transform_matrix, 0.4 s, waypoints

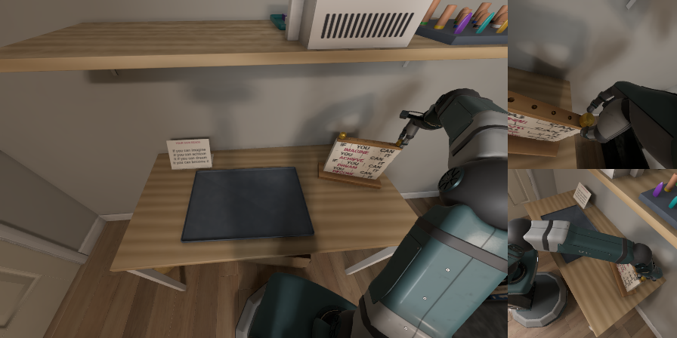R 731 -94 1010, 0 0 -100, 99 -16 0, 17, tips 11 25 125, 20 69 125, 7 44 72. Base. Head 26 49. Camera 11 207 1437, 60 28 -75, 43 -90 0
matrix: 0.162 0.987 -0.002 0.731 0.987 -0.162 0.001 -0.094 0.001 -0.003 -1.000 1.010; gripper: 0.017; thumb: 0.011 0.025 0.125; index: 0.020 0.069 0.125; middle: 0.007 0.044 0.072
base: 0.000 0.000 0.000
head: 0.445 0.848

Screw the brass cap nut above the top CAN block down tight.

matrix: 0.162 0.987 -0.002 0.731 0.987 -0.162 0.001 -0.094 0.001 -0.003 -1.000 1.011; gripper: 0.000; thumb: 0.003 0.039 0.124; index: 0.028 0.056 0.124; middle: 0.007 0.044 0.071
base: 0.000 0.000 0.001
